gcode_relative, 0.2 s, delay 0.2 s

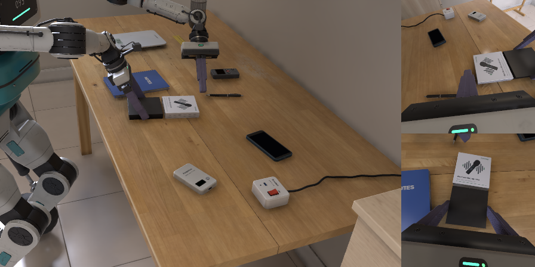R 456 146 17, 44 15 -88, 32 -95 0, 111. L 643 251 58, 23 -67 -70, -95 -32 0, 0. Base. Camera 799 -1164 817, -9 83 -55, 99 15 7

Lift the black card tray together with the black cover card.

T1 G91 G1 X0.5 Y1.6 Z7.6 A-2.0 B6.7 C-2.2 S105.3
